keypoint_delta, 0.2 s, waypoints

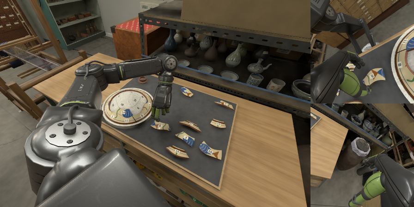R 470 230 -114, 0 100 0, 71 0 70, 96, tips 15 -12 123, 21 106 124, 4 106 125, -13 107 122, -28 104 102. L 18 479 406, 6 100 3, 32 -5 95, 56, tips 15 -11 125, 24 -82 125, 6 -82 125, -10 -41 66, -21 -39 59. Base. Head 46 46. Camera 593, 0 72 70, 100 0 0

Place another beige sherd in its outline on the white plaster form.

R500500500 L502511494495505490495495480t500500500i500500500m500500500r500500500l501500500 B500500500 E499500
